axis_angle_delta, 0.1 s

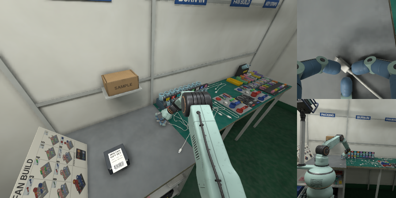R 602 -226 8, 36 37 -86, -60 -61 -52, 19, tips 0 -18 133, 15 8 132, -15 9 132. Base. Camera 50 169 731, 71 -38 -59, -47 -88 0

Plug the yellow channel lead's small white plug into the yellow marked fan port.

position: 0.1 0.1 -0.6; rotation: -0.53 -0.80 -0.29 0.2; gripper: 2.0; thumb: 0.0 -0.1 0.0; index: 0.1 0.0 0.0; middle: -0.1 0.0 0.0
base: 0.0 0.0 0.0
